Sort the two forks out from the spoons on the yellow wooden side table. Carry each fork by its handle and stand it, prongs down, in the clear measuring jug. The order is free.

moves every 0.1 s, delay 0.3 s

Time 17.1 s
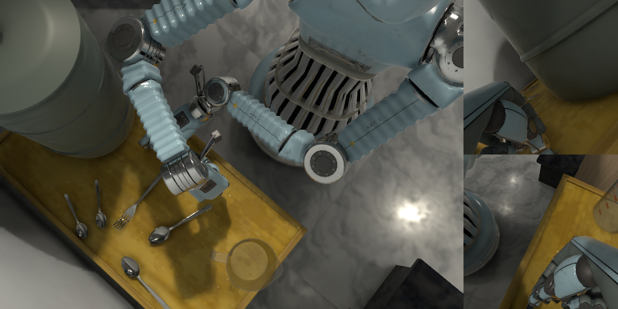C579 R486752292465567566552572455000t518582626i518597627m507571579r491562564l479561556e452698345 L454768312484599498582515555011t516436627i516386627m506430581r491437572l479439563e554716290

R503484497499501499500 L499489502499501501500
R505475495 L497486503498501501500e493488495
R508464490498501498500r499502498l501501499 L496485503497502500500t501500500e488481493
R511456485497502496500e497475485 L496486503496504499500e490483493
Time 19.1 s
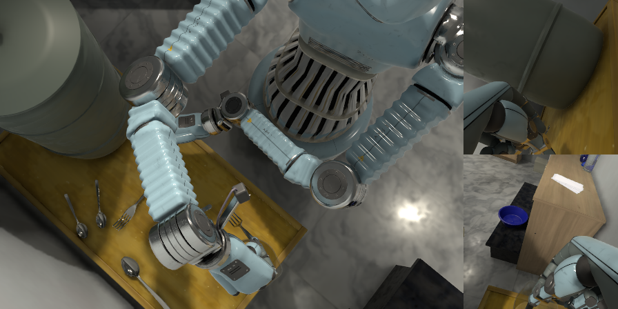C579 R514693242501590544562534430000t519582626i518597627m507571579r490564558l479563551e467672311 L456758304475585455597525494012t517437627i516386627m506431581r491437572l479439563e554699273

R508493478495500497500 L503498495487512499500e500485492
R506496480495501497500 L503498495487512499500e500485493
R504498483496500498500 L503498496489511499500e500486494
R503500487497500498500 L502498497491509500500
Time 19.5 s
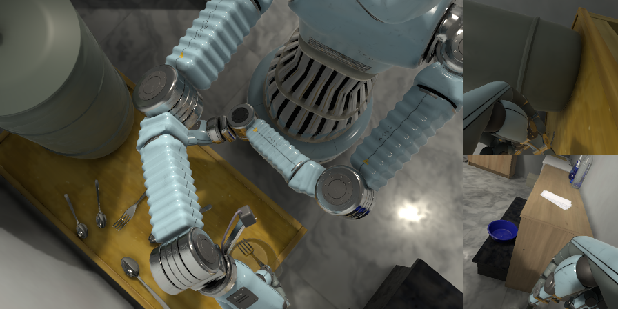C579 R518687230508592537563524427000t519582626i518597627m507571579r490564558l479563551e474667305 L457757301466575444593520471012t517436627i516386627m506431581r491437572l479439563e555692269

R502500492498500499500t497507497i501492499m500499496r500501499l500500499 L501499498493506500500
R500500496498500500500 L501499499495504500500
R501500498
hold
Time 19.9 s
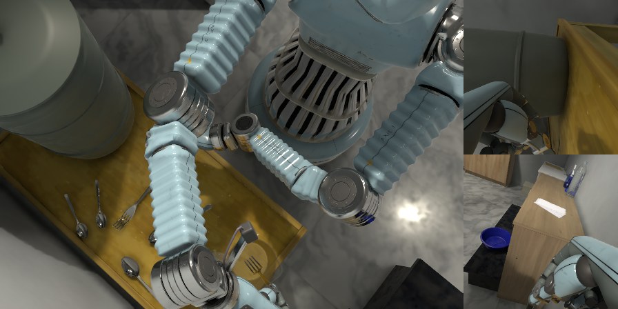C579 R520687223511594533564519426000t519582626i518597627m507571579r490564558l478563551e479666302 L458756299457566438588514454012t517436627i516386627m506431581r491437572l479439563e555687266

hold
R500499501
hold
L500500500
